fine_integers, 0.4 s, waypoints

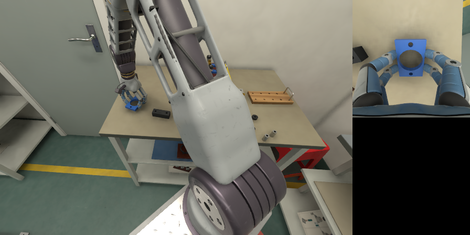R 868 -57 28, 1 0 -100, 88 47 1, 55, tips 18 -36 146, 18 35 146, -18 34 146, -18 -37 146. Base. Camera 287 141 543, 52 -42 -74, -63 -78 0
86808,-5713,2766,16194,26839,95,5487,1841,-3605,14622,1842,3482,14644,-1842,3406,14619,-1842,-3680,14611,0,0,0

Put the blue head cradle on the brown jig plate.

77009,-14912,6669,14601,27708,-21,4029,1841,-2471,14356,1842,1770,14278,-1842,1805,14251,-1842,-2063,14273,5,6,-1
